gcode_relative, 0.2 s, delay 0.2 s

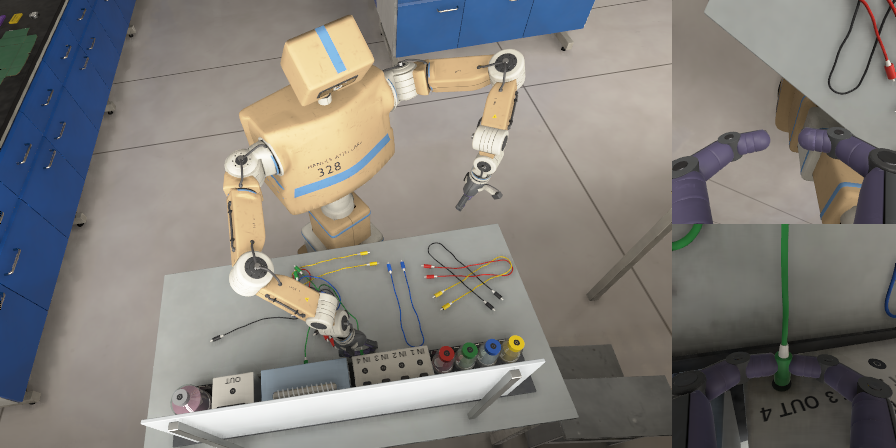R 495 -258 40, 24 20 -95, 46 84 30, 6, tips 0 -12 128, 0 10 129. L 336 294 172, -13 -3 -99, 24 -97 0, 21, tips 0 19 130, 0 -19 131. Base. Camera 818 -451 1312, -50 26 -83, 58 81 -9

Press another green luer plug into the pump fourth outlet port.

T1 G91 G1 X-0.3 Y0.3 Z-0.5 A0.0 B0.0 C0.0 S0.0
T2 G91 G1 X0.4 Y0.2 Z-0.2 A0.0 B0.0 C0.0 S21.6
